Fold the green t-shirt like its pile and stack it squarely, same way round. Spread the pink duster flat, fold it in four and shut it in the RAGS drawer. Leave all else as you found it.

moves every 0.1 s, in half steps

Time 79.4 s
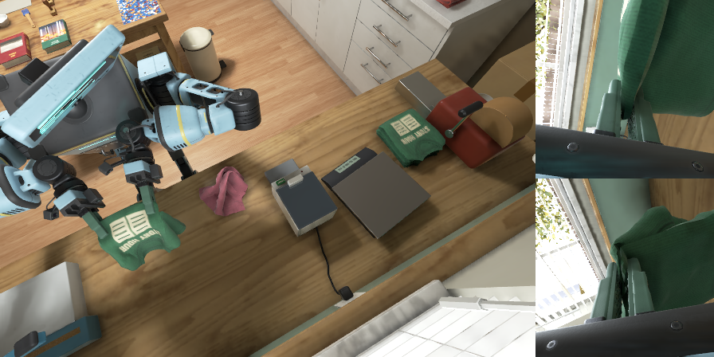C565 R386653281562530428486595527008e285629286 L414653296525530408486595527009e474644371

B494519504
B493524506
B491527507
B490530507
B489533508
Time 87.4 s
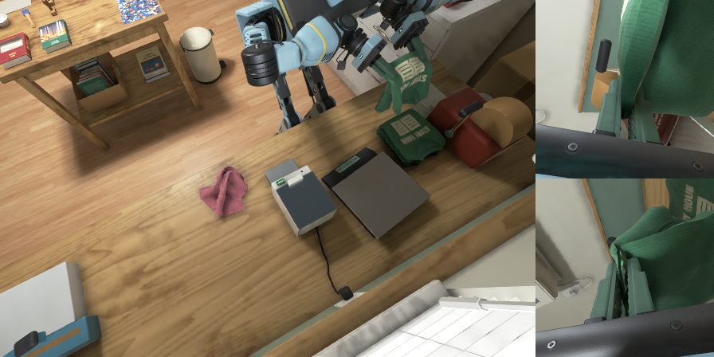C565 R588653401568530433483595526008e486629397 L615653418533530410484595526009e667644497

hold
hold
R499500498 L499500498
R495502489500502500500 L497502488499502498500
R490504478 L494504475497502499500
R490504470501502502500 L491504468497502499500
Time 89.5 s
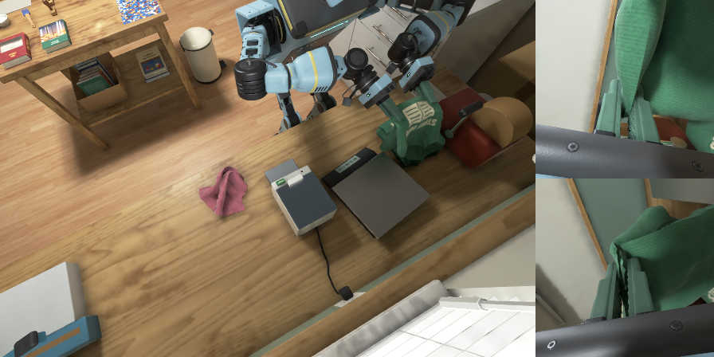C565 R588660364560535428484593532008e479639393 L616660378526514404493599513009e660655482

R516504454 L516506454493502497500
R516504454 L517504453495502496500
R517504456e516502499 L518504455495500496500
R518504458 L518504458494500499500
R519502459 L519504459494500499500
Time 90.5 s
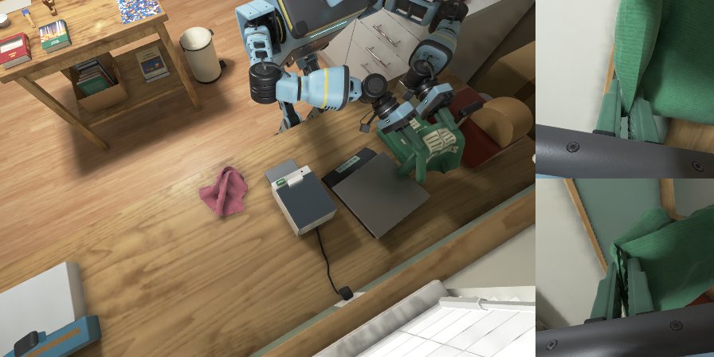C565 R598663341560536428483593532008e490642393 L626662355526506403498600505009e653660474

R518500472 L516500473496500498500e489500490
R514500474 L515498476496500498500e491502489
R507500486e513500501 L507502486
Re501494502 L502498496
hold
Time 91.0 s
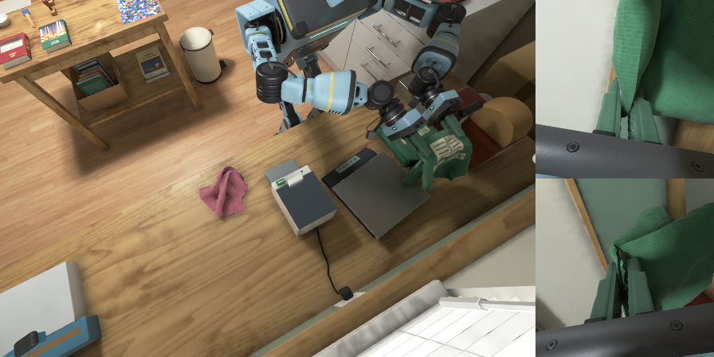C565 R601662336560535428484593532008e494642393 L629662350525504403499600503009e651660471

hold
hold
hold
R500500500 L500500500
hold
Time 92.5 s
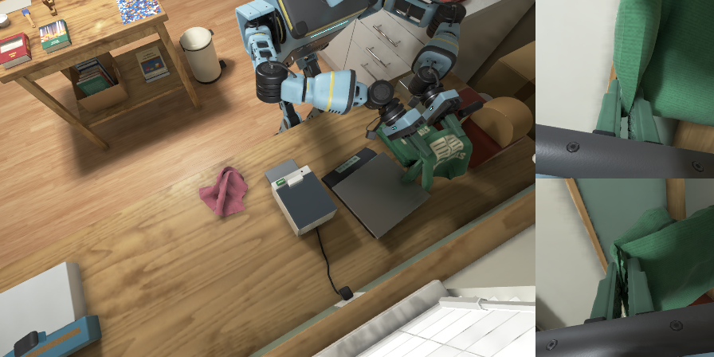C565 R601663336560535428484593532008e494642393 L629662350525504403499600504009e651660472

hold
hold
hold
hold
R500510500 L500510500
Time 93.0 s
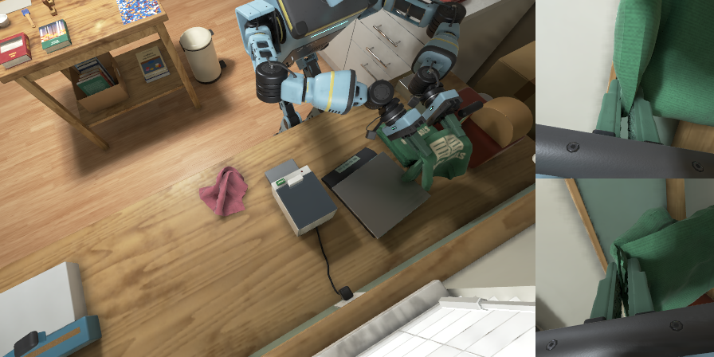C565 R601663336560535428484593532008e494642393 L629662350525504403499600504009e651660472

R500522500 L500522500
R500528500 L500528500
R501526502 L501526502499500503500
R501524502499502498500 L499526503
R501522502 L499522503500500500500
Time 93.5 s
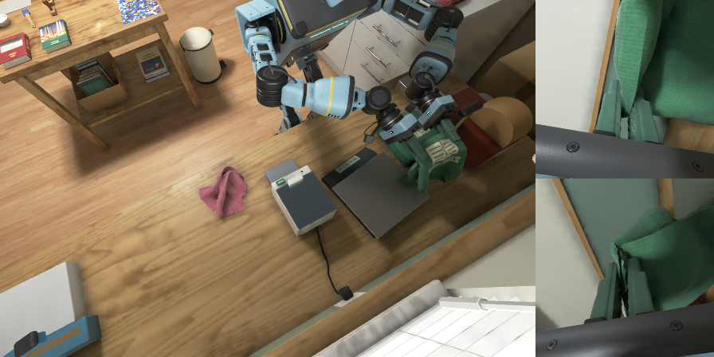C565 R601669336559535428484593532008e494646392 L629669350525504403497600504009e651664472

R502520503 L502518503503500501500
R504514507 L505514504
R510512512 L509510511504500502500
R516510518 L516510518507502503500
R522508524 L523506525508502505500
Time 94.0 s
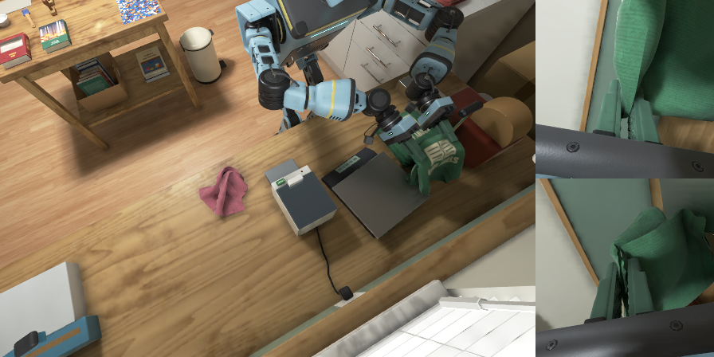C565 R603673339559535427484593532008e496649392 L631673353525508403496600508009e654665474

R526506529 L526506529508500505500
R525504527e522498505 L523504528507500503500
R523502528e518494505 L522504526506500501500
R520502527 L523504528504500502500e522490526
R520504530 L520506530504500502500
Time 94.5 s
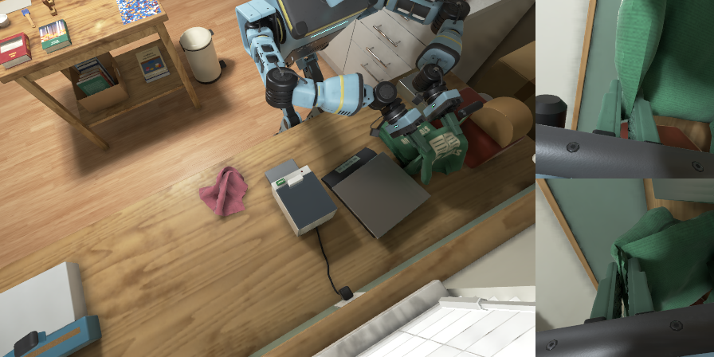C565 R610675346559535427484593532008e501649393 L638675360524515404493599514009e660663482

R515500531 L514498529503500501500
R507506529 L507506529504500502500
R502504529 L502504529504500502500
R499506532 L499506532504500502500
R496506534 L496508534504500502500
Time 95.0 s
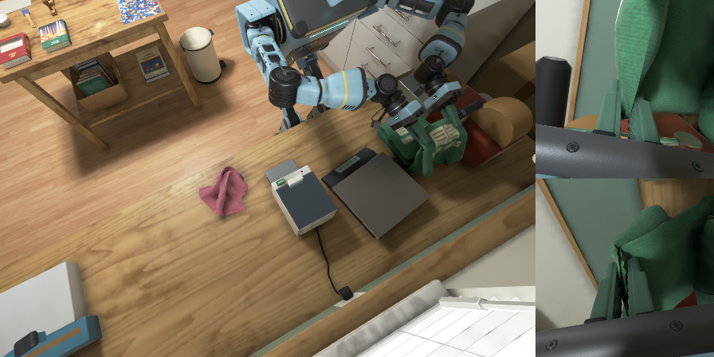C565 R612676355559535427484593532008e503649394 L640675369524519405491598517009e665662488

R493508533 L494510535506500501500
R492510531 L492510531506500501500
R492512529 L493510530505500504500
R494512528 L494512528505500504500
R493514526 L495512525507500503500e506492513
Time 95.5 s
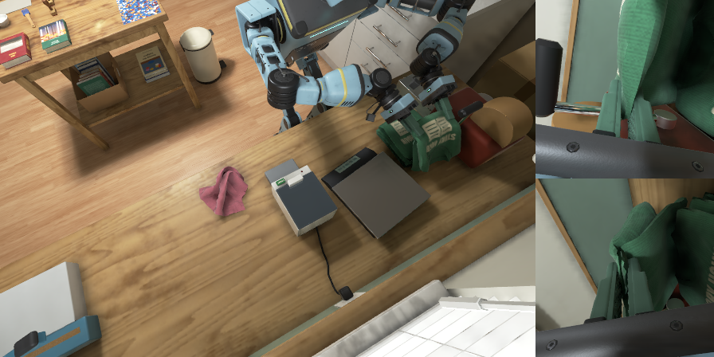C565 R610679363559535427484593532008e502650393 L638678378524524406489597522009e668662494

R494514523 L494516523507500503500e505492511
R495516522 L495516522504500502500
R495518522 L495520522507500503500
R496516519 L496516519507500503500
R494518516 L495516518506500501500
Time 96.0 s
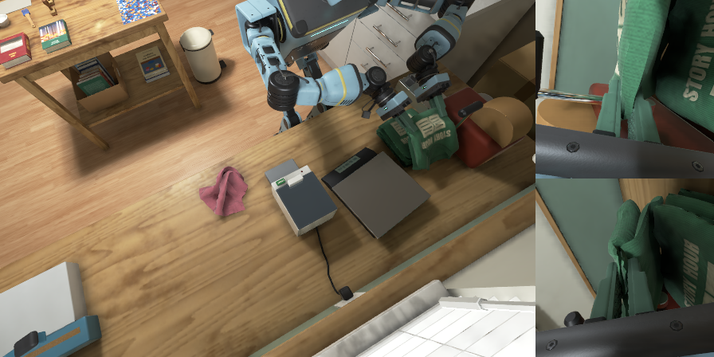C565 R608683369559535427484593532008e502652393 L637682383523530407486595527009e669661497

R495518515 L494518516504500502500
R495516515 L494518513504500502500
R496514512 L498514511504500502500
R497510507 L498508508
hold
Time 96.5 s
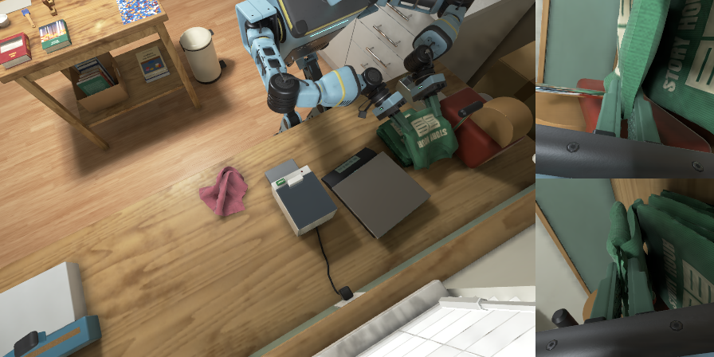C565 R607687373559535427484593532008e502655393 L635686387522533408485594530009e670663499

hold
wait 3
R498504504 L498504504503500501500
R495508508e500494500 L495508508
R494512509501498502500e500496500 L494512509503500501500
R493510512 L495512510504500502500
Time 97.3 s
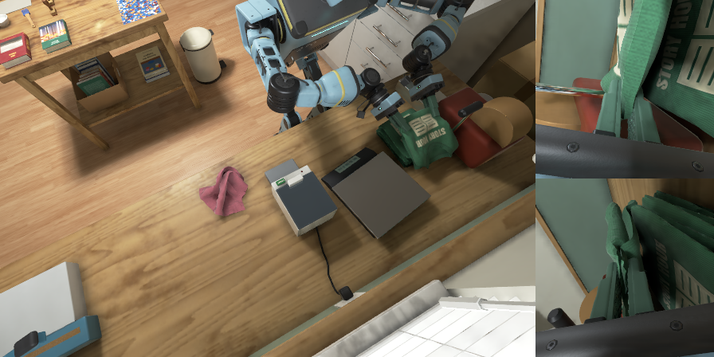C565 R607689374559535428484593532008e502654393 L635688388522534409484594531009e670663499

R491510513503500501500 L493512512
R491514513 L493514514504498502500
R491514513501500502500 L493514514
R491514515 L491514515504500502500
R491514515503500501500 L491514515506500501500e502496503
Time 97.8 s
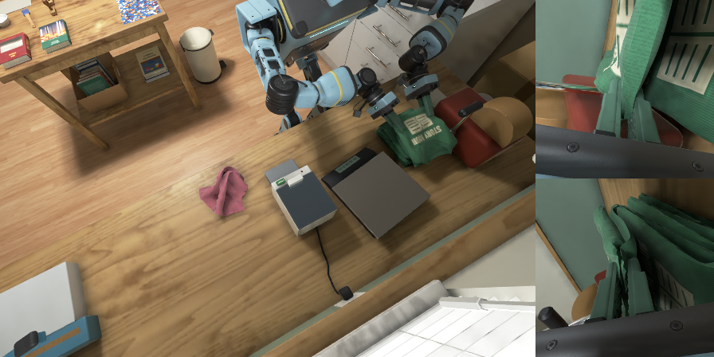C565 R604692378559537429483592534008e501656392 L632692392522537410482592534009e670665500

R491514515503500501500 L492514517e502494503
R491512515 L491512515503500501500
R493512514501500502500 L493512514504500502500
R493512514504500502500 L493512514504500502500
R494510516 L493510514
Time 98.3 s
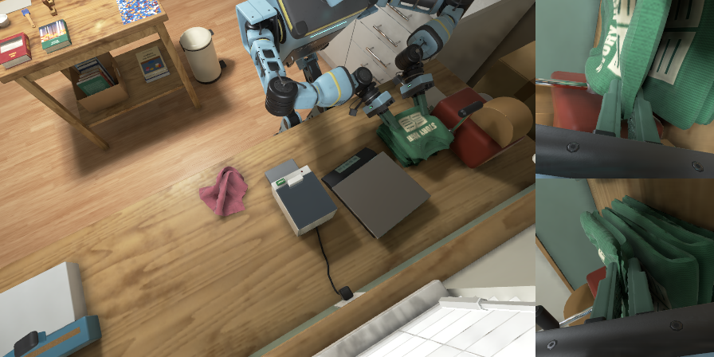C565 R602696382559540430481591536008e500658392 L630695396522541411481591537009e671665501

R494508513 L494508513503500501500
R495508510501500502500 L495508510
hold
R499502503 L499502503501500502500
hold
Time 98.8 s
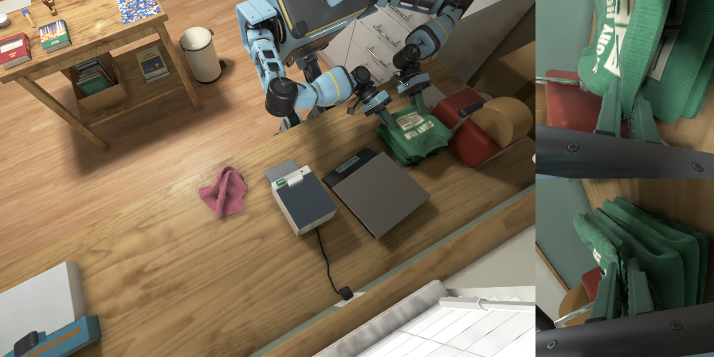C565 R601697384558541430481591537008e500658392 L629697398521542412481590538009e671665502

hold
hold
R499498498502500499510 L499498498499500498506
R499496498502500499514 L499496498499500498514
R499494498 L499494498
R501492497 L501492497
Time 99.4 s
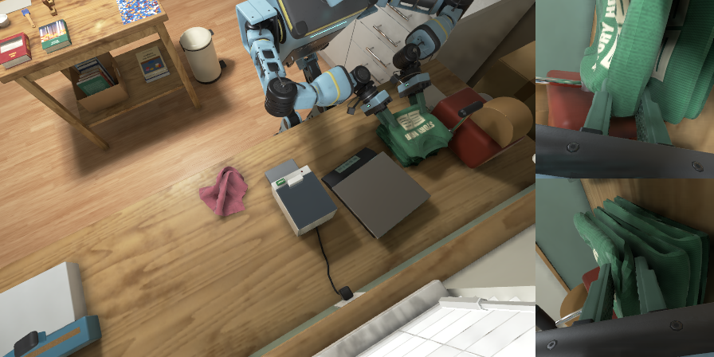C565 R601697384559541430481591538022e500658392 L629696398522541412481591538023e671665501

R501494497 L502494499
R497496499
R492498503503500501500 L502500506501500502500
R488500503504500502503 L503500512504500502503
R484500505504500502500 L505500518504500502500
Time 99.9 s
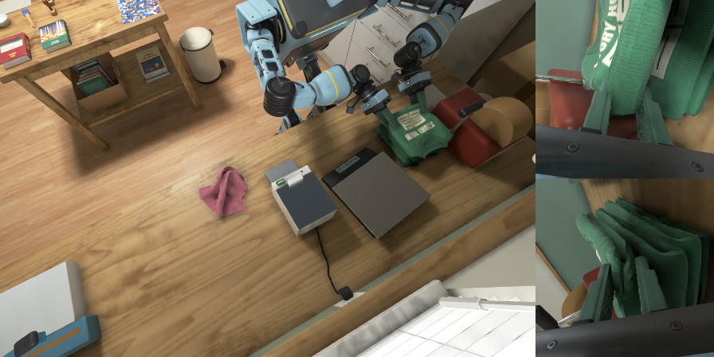C565 R599696384558543431480590539025e499657392 L630695399521543412480590539026e671664502

R480500510504500502497 L504500521504500502497
R477500512504500502500 L502500525504500502500
R477498512504500502500e484488498 L501500528504500502500
R478498514504500502500 L500498526504500502500
R480498517504500502500 L500498526506500501500
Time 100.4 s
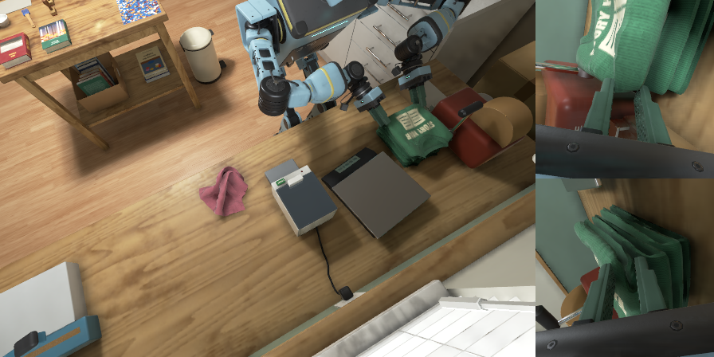C565 R593696387558547433478588542022e494655391 L630695406520546414479588542023e673663508

R480498517504500502500 L497498528
R479496519504500502505 L495494529504500502505
R479492523507500503500 L492492529507500503500
R480486525508500505511 L490486528508500505507
R485480524510500505500 L490480528510500505500e501472509
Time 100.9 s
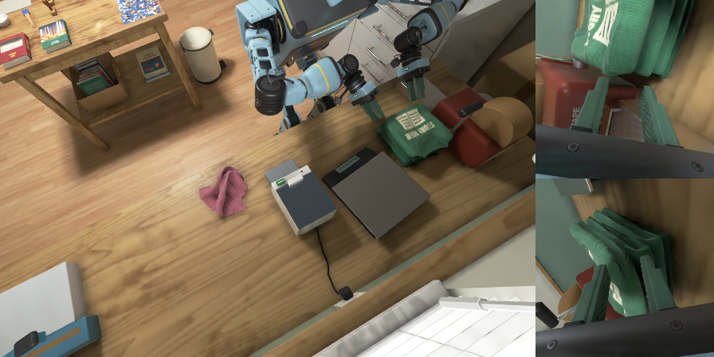C565 R588694393556552435476585547033e491654391 L628693414519551416476585547034e674661512

R488474522510500505500 L489474524510500505500
R491482513 L493482514507500503500
R498494504503500501500
hold
hold
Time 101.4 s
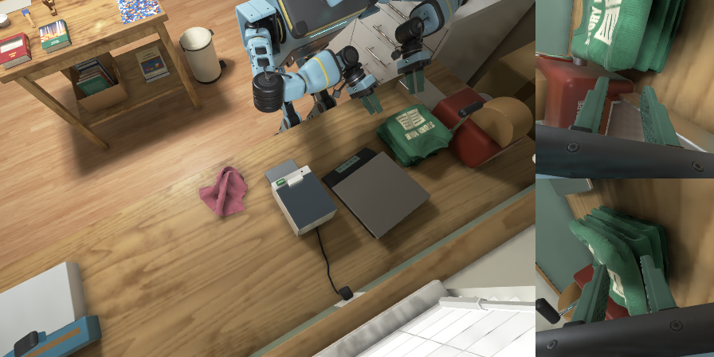C565 R586690396555556438474582551033e491651391 L627689417518556419475582551034e675657513

hold
hold
R500494500502498506503 L500494500506496506500
R498488501503496512505 L501488502509492511503
R498482501504494514500 L499484503510490512500
R498482501507492515504e496470505 L500484504510490512500e497490492
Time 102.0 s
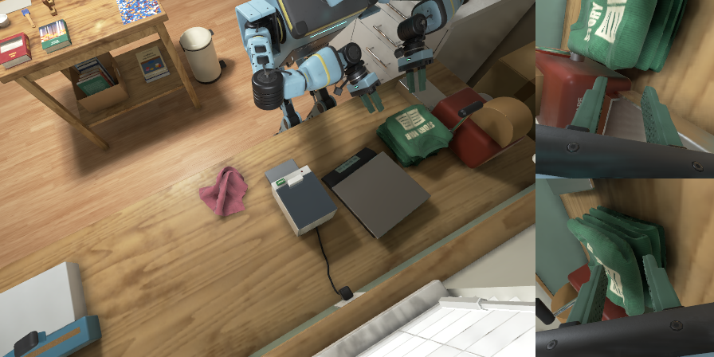C565 R586688397553561441467579552038e491648392 L627687417518561423467577554037e674654512

R498482501507492515500e496470505 L502484503511488514500e496480491
R499480503505492516503e499472506 L500482504514488515503
R499482503506490517500 L502482506514486515500
R499480503506490517504 L502480506513486516500
R499480503507490519500 L502480506515486516500
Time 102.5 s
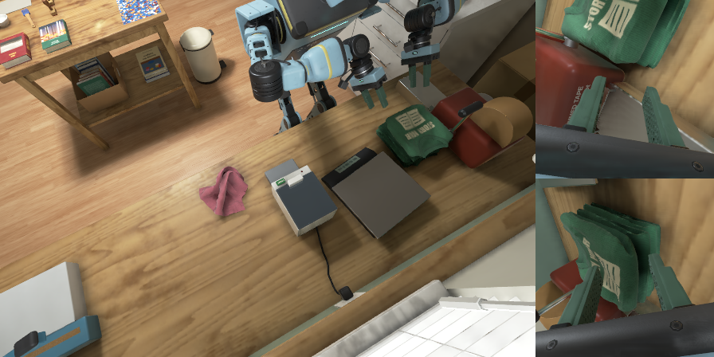C565 R586683397547572450451569553049e490640393 L627683419517572433450565557040e673650509

R497482502507490519504 L503480508516486518504
R497482502507490519500 L503482508516484518500
R498482501509490521505 L503482508515484516503
R499480503506486520500 L503480508514482517500
R501482502504482517505 L504482509513478516503
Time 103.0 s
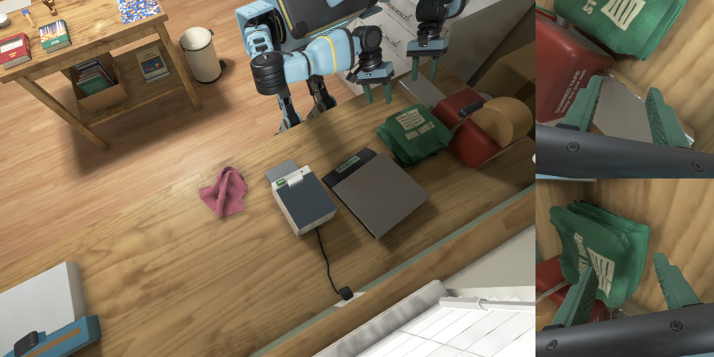C565 R585677398537584460434554552058e492635395 L628677421513584447432546556047e671646507

R501482502502480518500 L507482510511476514500
R503482501502478518505 L509480511510474512503
R508482502501478516500 L510478512510474512500e495482496
R507484500501478516505 L510480512511474514504e493478497
R510484501501476516500 L513480513511474514500
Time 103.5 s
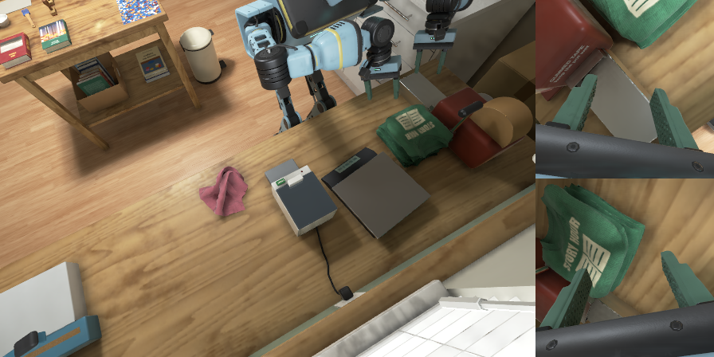C565 R586672398531590468417541537073e496632396 L630672424512590459414530542057e670641505

R510486501501476516505 L514482515510472512503
R512484500501476516500 L514480515510472512500
R513486501501476516505 L514482515511474514503
R512486500501476516500 L514486515511474514500
R512488500501478516504 L515488516510474512503
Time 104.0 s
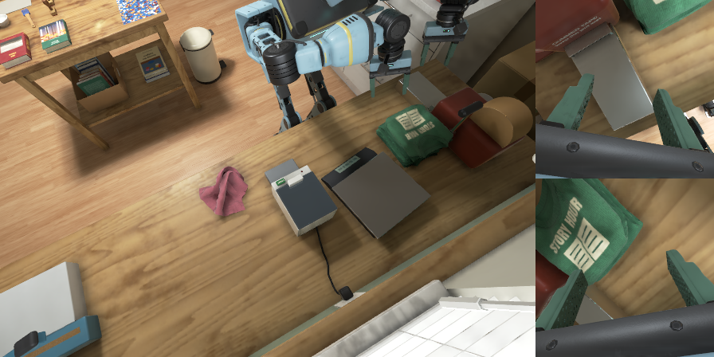C565 R590668398523594476405527516083e503631399 L634667429509595472403515521063e669639505

R513488501501478516500 L514488515510474512500
R513488501500476514505 L514488515510474512505
R513490501500476512500 L513492513508474509500
R512492500502476511504 L512492511506472506504
R511492502502474511500 L513494513505472504500
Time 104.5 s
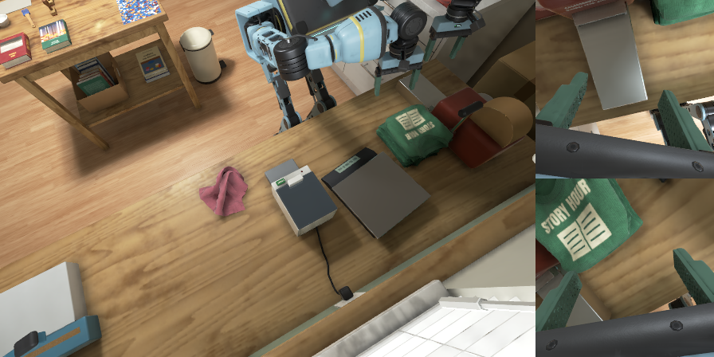C565 R593666399515597481401514494096e510630402 L638664432505598481400504496075e669638506

R513492501501474509504 L515494512505474504504
R513492501501476509500 L515494512508474505500e499490506
R514494503501476509504 L512496511507474503504
R514494503501478509500 L511496510505476504500
R513496501500478507503 L511496510505478504503
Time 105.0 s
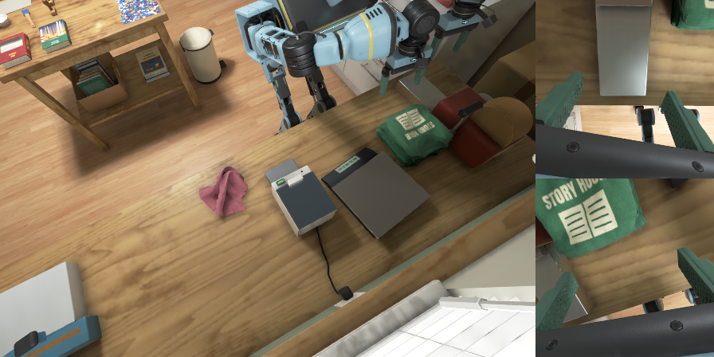C565 R596664399510598486404506472104e517629405 L641663436505599488404501472083e669636508

R513496501500480507500 L511498510504480502500
R511496502500480507503 L511498510504480502500
R511496502500482507500 L511498510504480502500
R508498502500486504500 L510500508504484502500
R504500500499492503500 L505500504501490502500
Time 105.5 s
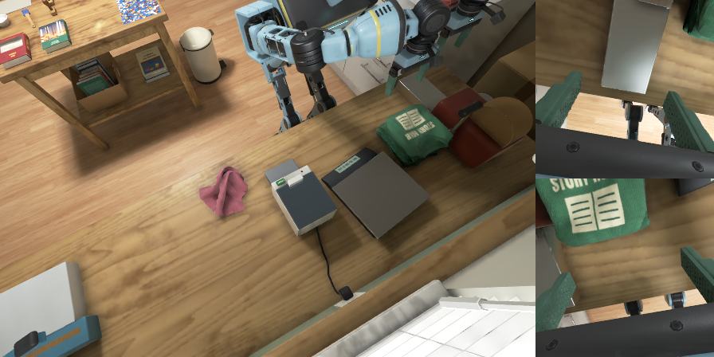C565 R599663400507599488411500455110e522629408 L644662438504600492411500455086e669636509

L501500502501496502503
L500500500
R500498500500500500500
hold
hold
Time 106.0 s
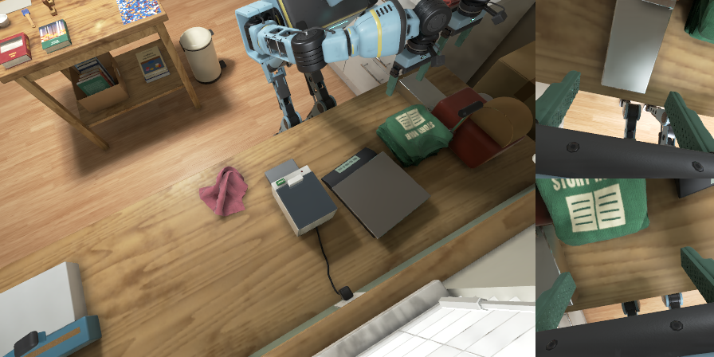C565 R600662400506599487411500454110e523629408 L644662438504600493411500454089e670636509

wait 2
B500498500
B500496500
B500494500
B500492500
B500490500
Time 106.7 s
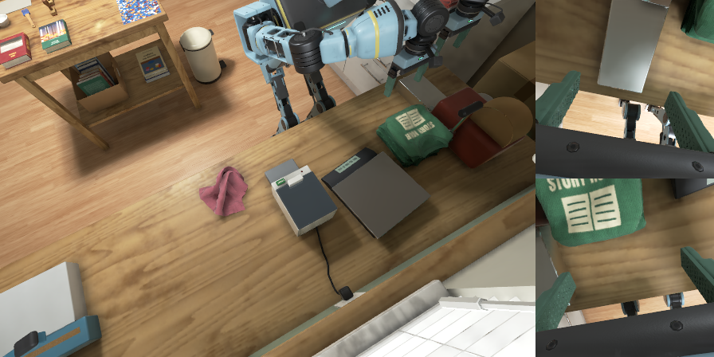C565 R598662399506599487411500454110e520629407 L642662437503600493411500454089e667636507

B500488500
B501486500
B501484500
B500483500
B500481500
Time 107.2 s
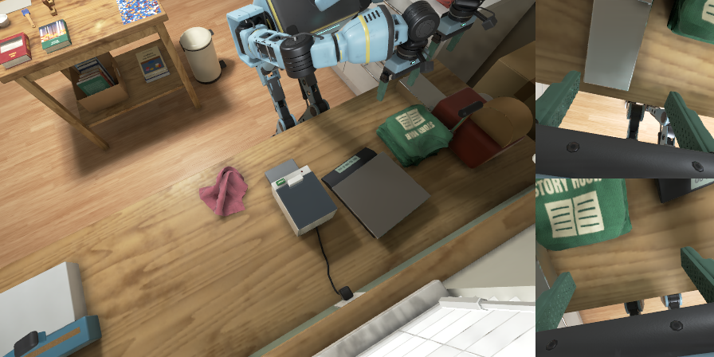C565 R591663395506599487411500454110e513629403 L635662433503600493411500454089e660636504

B501479500
B501477500
B500476500
B500475501
B501473501
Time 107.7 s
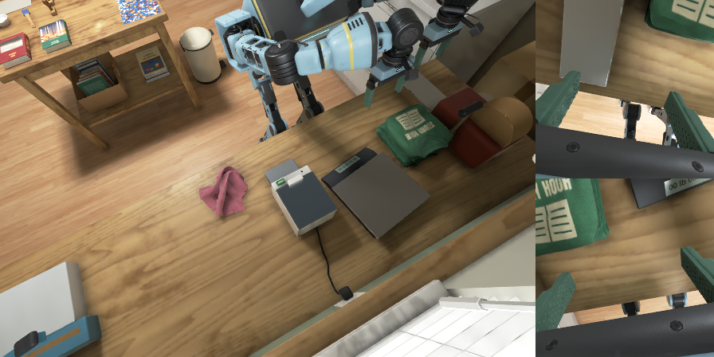C565 R579662389506599487411500454110e502629397 L624662427504600493411500453089e649636498

B501471500
B501470500
B501468500
B500467500
B500466500
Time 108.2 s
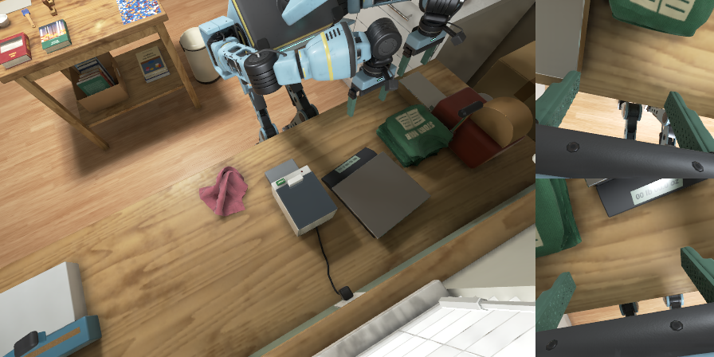C565 R565662380506599487411500454110e488629389 L609662419503600493412500453089e634636489

B501465500
B501465500
B501464500
B501463500
B501462501
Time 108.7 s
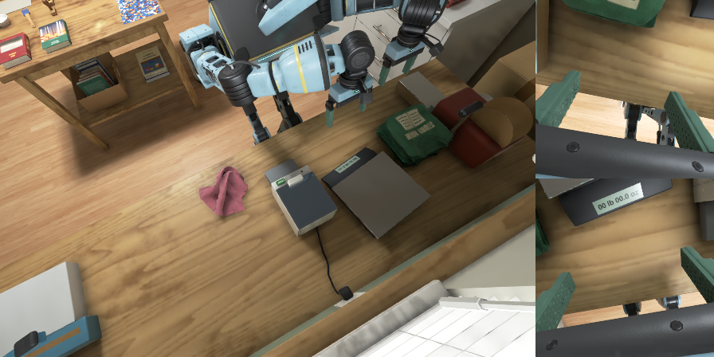C565 R547662371506599487411500454110e470629379 L592662409504600493412500453089e617636480

B501461501
B501461500
B501460500
B501460500
B500460500
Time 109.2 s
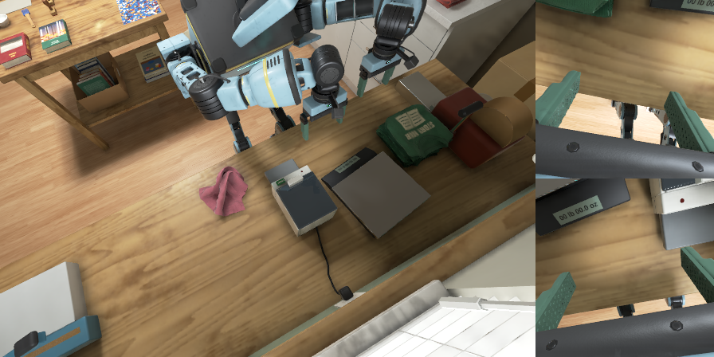C565 R529662360506599487411500454110e452629368 L573662399504600493412500453089e598636469

B500459500
B501459500
B501460500
B501460500
B501461501
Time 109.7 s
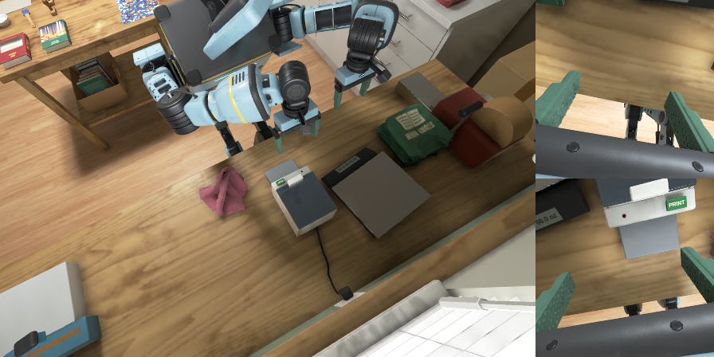C565 R509663350506599487411500454110e432629358 L554662388504600493412500453089e579636459

B501461501
B501461500
B501462500
B501462500
B501463500
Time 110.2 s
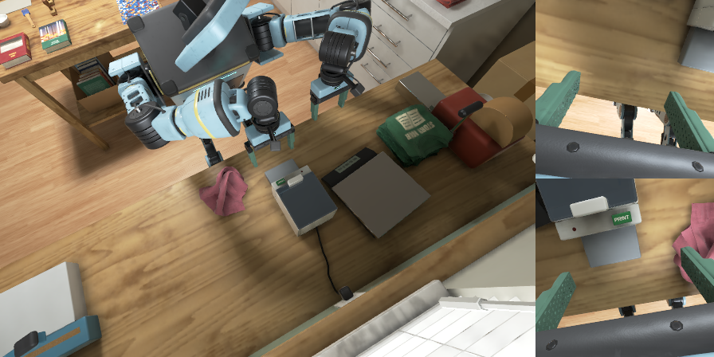C565 R491662339506599487412500453110e414629347 L535662378504600493412500453089e560636449

B501464500
B501465500
B500466500
B500467501
B501469501
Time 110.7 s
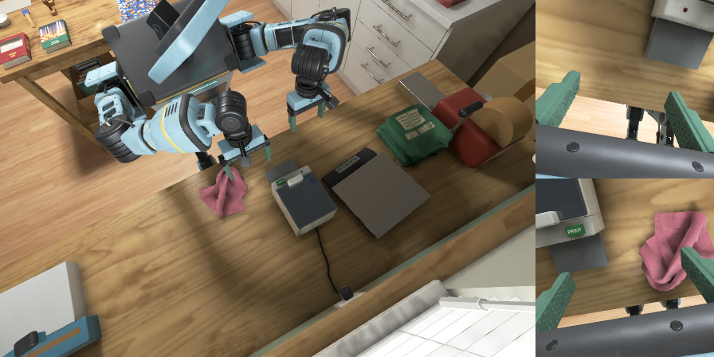C565 R474662330506599487412500453110e397629338 L518662369504600493412500453089e543636439

B501470500
B501471500
B501472500
B500474500
B500476500
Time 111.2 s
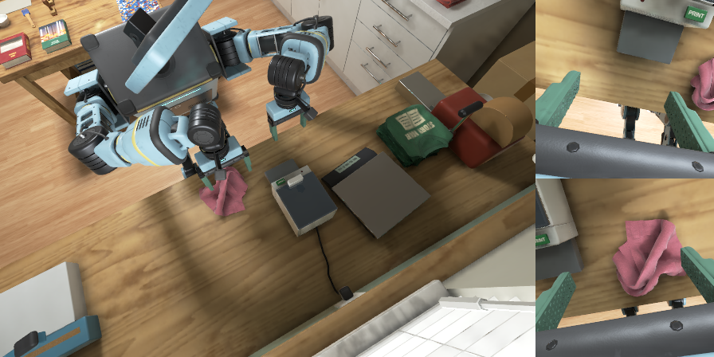C565 R460662322506599487412500453110e383629330 L505662361504600493412500453089e530636432

B500478500
B501479500
B501481500
B500483500
B500484500
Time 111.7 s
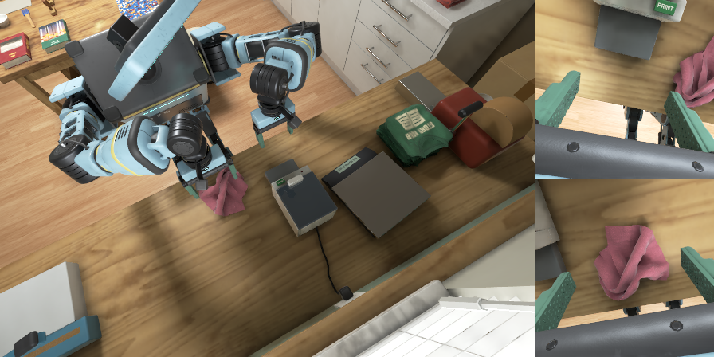C565 R451663317506599487412500453110e374629325 L495662356504600493412500453089e520636426

B500486500
B500488500
B500490500
B501492500
B501494500
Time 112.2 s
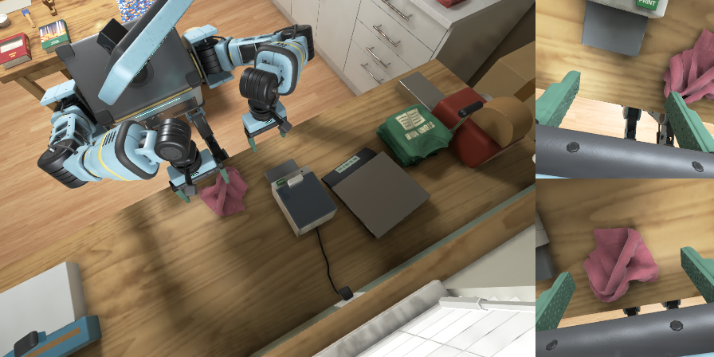C565 R445662314506599487412500453110e368629322 L490662353504600493412500453089e514636423

B500496500
hold
hold
hold
hold
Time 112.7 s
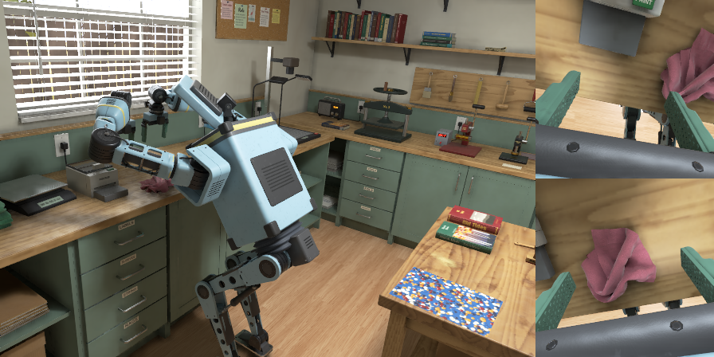C520 R376631725488599508556500583110e448598755 L355631670493600505555500583089e367605596

hold
hold
hold
R504500502500508500500 L500500504500504500500
R510500503498516500495 L501500508500508500497
R512500503496520500500 L501500508500510500500
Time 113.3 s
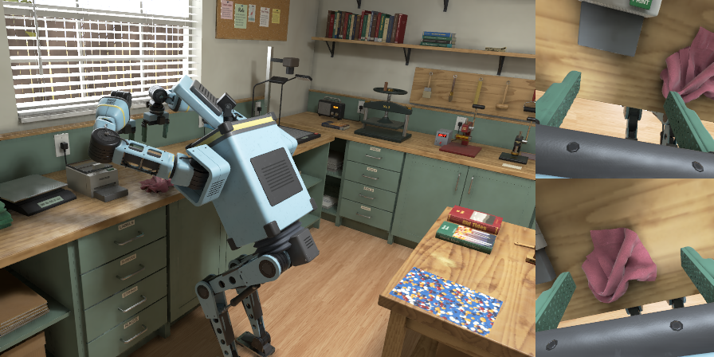C520 R377631725489599508560500580110e448598756 L356631670494600505558500582086e367605597

R512500501496522500493 L499500508500510500500
R512502501498522500500 L499502510500510500500
R512502503498522500492 L501502510500512500496
R512502505498524500500 L501500510500512500500
R512500503498524500497 L501500510500512500500
